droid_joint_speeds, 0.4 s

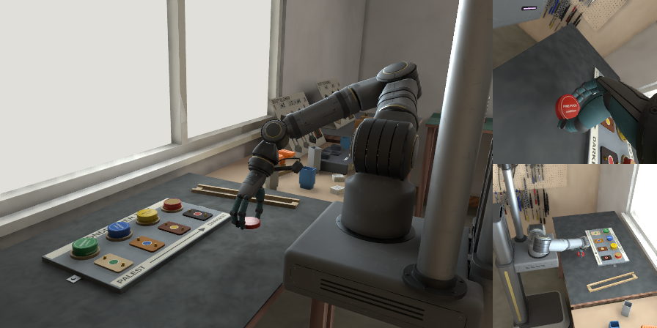R joints -88 -66 -104 131 -40 43 -70, 346 -11 59, 0 0 -100, 19 98 0, 47, tips 13 10 104, 18 70 106, 3 70 105. Torso joints 556. Base. Camera -66 758 453, 46 -84 -28, -87 -49 2

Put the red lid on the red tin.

[-0.60, -0.04, -0.17, -0.75, 0.07, -0.07, 0.34, 0.60, 0.000, 0.000, 0.000, 0.000, 0.000, 0.000, 0.000, 0.000, 0.000, 0.000, 0.000, 0.000, 0.000]
